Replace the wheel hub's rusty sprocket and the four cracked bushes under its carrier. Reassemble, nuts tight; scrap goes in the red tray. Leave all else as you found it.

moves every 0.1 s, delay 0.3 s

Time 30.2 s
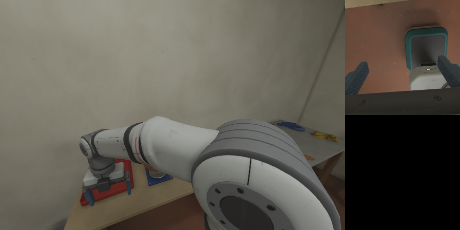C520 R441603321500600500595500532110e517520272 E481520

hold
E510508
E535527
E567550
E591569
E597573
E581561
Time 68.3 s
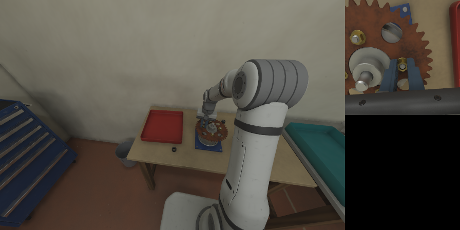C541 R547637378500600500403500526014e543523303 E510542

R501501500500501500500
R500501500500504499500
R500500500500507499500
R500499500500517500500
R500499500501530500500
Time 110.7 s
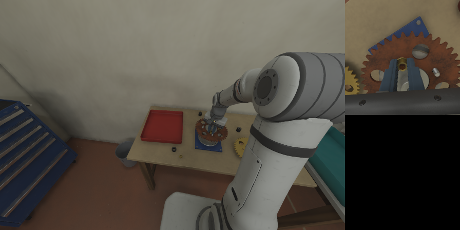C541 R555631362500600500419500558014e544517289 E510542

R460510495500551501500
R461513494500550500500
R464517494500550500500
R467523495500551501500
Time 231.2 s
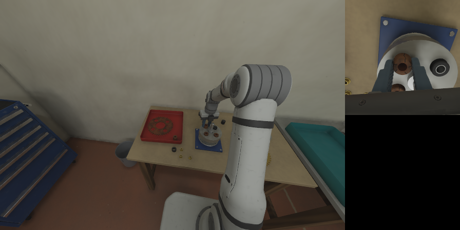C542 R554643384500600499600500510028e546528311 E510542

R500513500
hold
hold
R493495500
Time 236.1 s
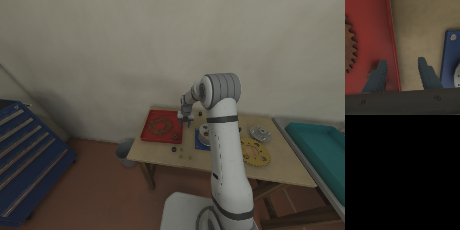C541 R522655396500600500599500489048e530538324 E510542

R552497519
R553498518501501499500
R553497516501501499500
R554497513
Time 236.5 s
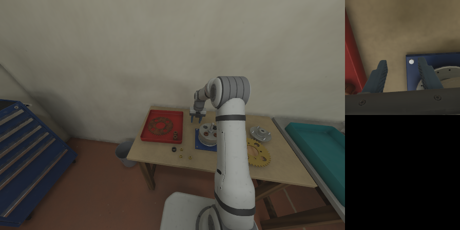C541 R541654405499600499599501488048e541542328 E510542

R554497512500501500500
R554497511
R554497510500501499500
R554497508
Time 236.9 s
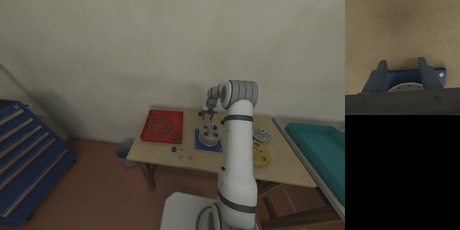C541 R564652412500600500599500487048e552547332 E510542

R551501507
R545505505
R530511503500501500500
R515514502
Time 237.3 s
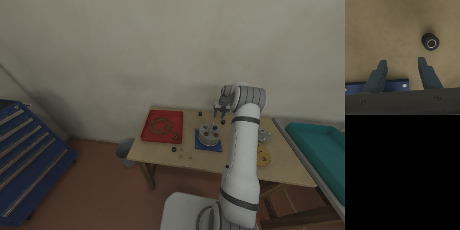C541 R590651416500600500599500486048e563554335 E510542

R505510501
hold
hold
hold
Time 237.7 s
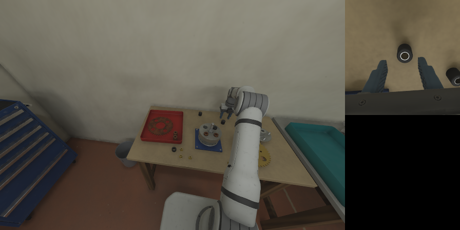C541 R601656418500600500599500485048e571561337 E510542

R501510500
R502520500
R502522500
R501515500
R500508499
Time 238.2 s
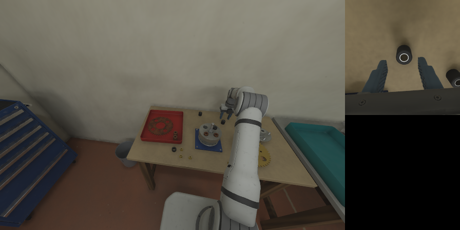C541 R601657418500600500599500485048e571563338 E510542

hold
hold
hold
R500499500500500500460
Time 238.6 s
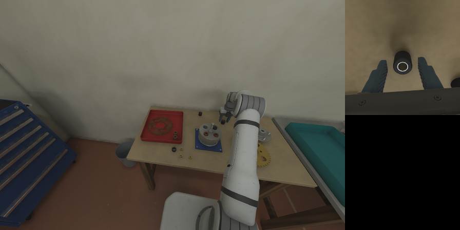C541 R602665418500600500599500485048e572566339 E510542

R500499500500500500460
R500500500500500500460
R500500500500500500463
hold
hold
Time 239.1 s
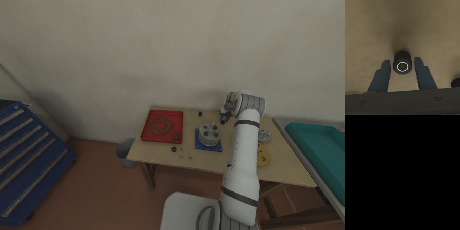C541 R602665418500600500599500485033e572566339 E510542

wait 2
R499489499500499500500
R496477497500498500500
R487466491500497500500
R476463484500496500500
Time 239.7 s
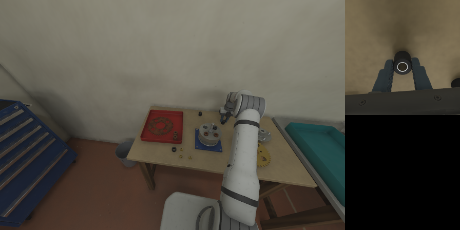C541 R602665418500600500599500485028e572566340 E510542

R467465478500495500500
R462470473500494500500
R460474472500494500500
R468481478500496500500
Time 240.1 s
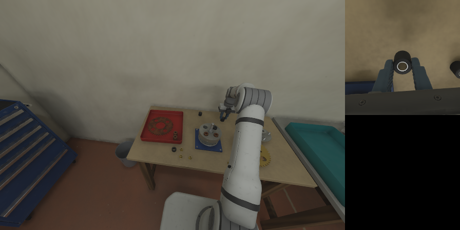C541 R595651413500600500600500490025e568555334 E510542

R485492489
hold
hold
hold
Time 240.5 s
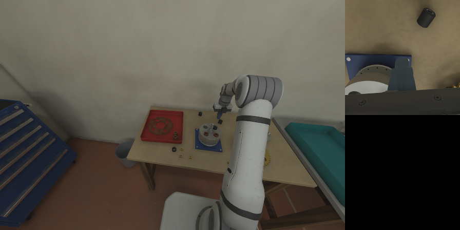C541 R580641403501600501600499497000e559540324 E510542

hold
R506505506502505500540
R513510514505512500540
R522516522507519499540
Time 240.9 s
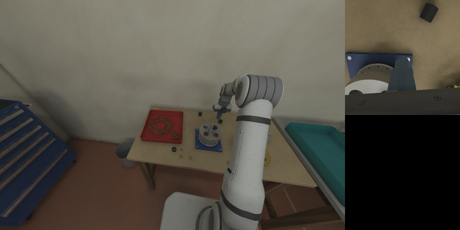C541 R580641403500600500600500497000e558539323 E510542

R528520527509524498540
R529525528510525497532
R526527524509524496500
R517524516507518497500
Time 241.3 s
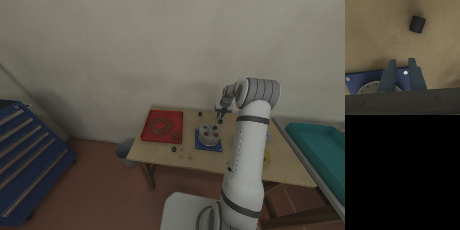C541 R587647410502600508597500476023e561543326 E510542

R508519508504511498500
R502510502502505499500
hold
hold
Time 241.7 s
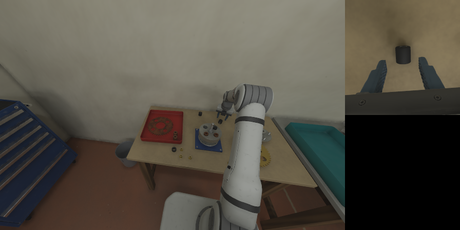C541 R596657418510598517586500448050e565551332 E510542

hold
R501507500
R501514500
R501519500
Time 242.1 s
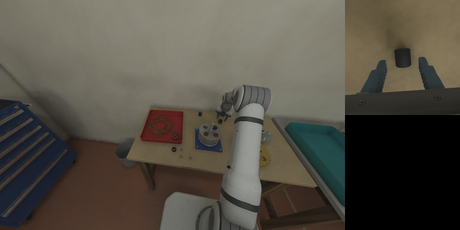C541 R596659419511598517584500446050e565553333 E510542

R500519500
R500515500
R500511500
hold
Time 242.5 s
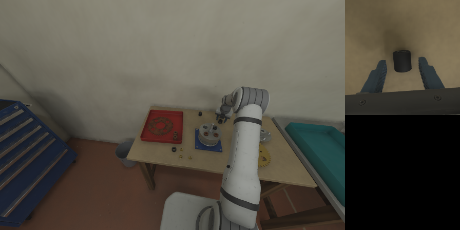C541 R597665419511598517584500446050e566555335 E510542

hold
hold
hold
R500500500500500500460
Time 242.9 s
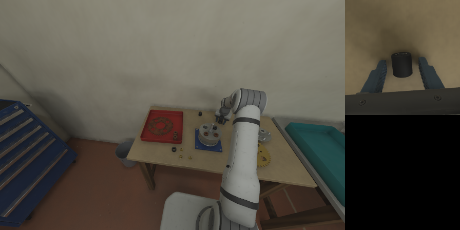C541 R597669419511598517584500446050e566558336 E510542

R500500500500500500460
R500500500500500500460
hold
R500500500500500500460
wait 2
